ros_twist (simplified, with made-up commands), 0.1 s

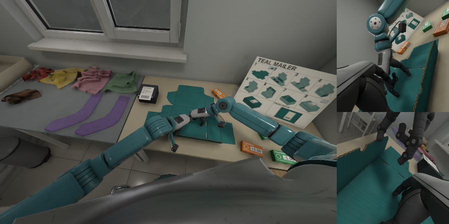R 412 -241 19, -1 0 -100, 49 87 -1, 47, tips 18 6 125, 15 92 126, 6 44 74. L 362 -148 91, 11 -19 -98, -48 85 -22, 46, tips 15 -6 120, 15 -90 123, 6 -44 74. Base. Head -13 56. Camera 124 -15 615, 55 -12 -83, -22 -98 0

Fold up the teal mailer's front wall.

right_twist: {linear: {x: 0.055, y: -0.096, z: 0.133}, angular: {x: 0.00, y: 0.06, z: -0.38}}
right_gripper: {position: 0.051}
right_thumb: {thumb_x: -0.016, thumb_y: -0.035, thumb_z: 0.004}
right_index: {index_x: 0.001, index_y: 0.011, index_z: 0.001}
right_middle: {middle_x: 0.000, middle_y: 0.000, middle_z: 0.000}
left_twist: {linear: {x: 0.057, y: -0.020, z: 0.032}, angular: {x: 0.25, y: 0.16, z: -0.56}}
left_gripper: {position: 0.051}
left_thumb: {thumb_x: 0.020, thumb_y: -0.001, thumb_z: -0.003}
left_index: {index_x: 0.000, index_y: 0.000, index_z: 0.000}
left_middle: {middle_x: 0.000, middle_y: 0.000, middle_z: 0.000}
cmd_vel: {linear: {x: 0.000, y: 0.000}, angular: {z: 0.00}}
head: {pan: 0.00, tilt: 0.00}
